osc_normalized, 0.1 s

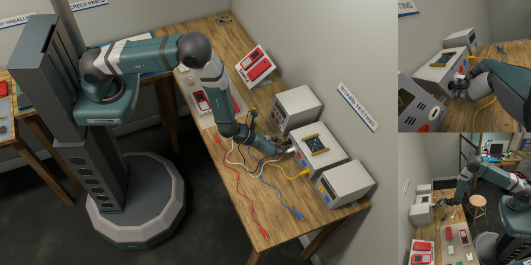R 691 -99 846, 73 44 -53, 45 -89 -12, 8, tips 15 31 125, 16 63 126, 7 44 71. Base. Camera 394 -763 1908, -1 56 -83, 100 -1 -2

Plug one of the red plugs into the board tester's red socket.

[-0.018, -0.009, 0.018, 0.001, 0.000, -0.006, 0.87, 0.000, 0.000, 0.000, 0.000, 0.000, 0.000, 0.000, 0.000, 0.000, 0.000, 0.000, 0.000]
